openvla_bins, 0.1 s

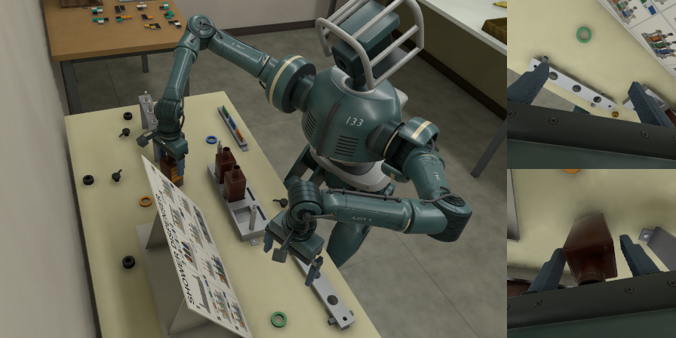R -256 -12 1291, -9 72 69, -74 -52 44, 75. L 78 210 928, -9 72 69, -73 -52 44, 110. Base. Camera 995, 9 -72 -69

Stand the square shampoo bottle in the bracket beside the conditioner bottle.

128 128 128 128 128 128 175 128 128 128 128 128 128 255 128 128 128
